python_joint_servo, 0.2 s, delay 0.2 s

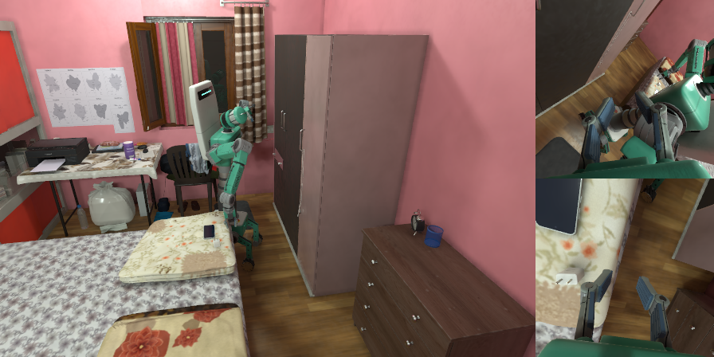R joints 123 31 -54 106 61 -44 -45, 236 -662 748, 2 15 -99, 91 40 8, 40. L joints 130 122 119 130 154 94 37, 139 423 1180, 48 -73 -49, -28 -66 70, 34. Torso joints 233. Base. Camera 784 -2396 1892, -16 90 -41, 99 17 0
right.servo_j([2.140, 0.535, -0.937, 1.846, 1.070, -0.759, -0.779])
right.gripper.move(0.040)
left.servo_j([2.261, 2.125, 2.070, 2.261, 2.682, 1.638, 0.639])
left.gripper.move(0.034)
torso.move(0.233)
base.move(0.000, 0.000, 0.000)

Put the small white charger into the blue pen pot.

right.servo_j([2.196, 0.681, -1.059, 1.784, 1.055, -0.669, -1.048])
left.servo_j([2.259, 2.122, 2.070, 2.259, 2.680, 1.637, 0.639])
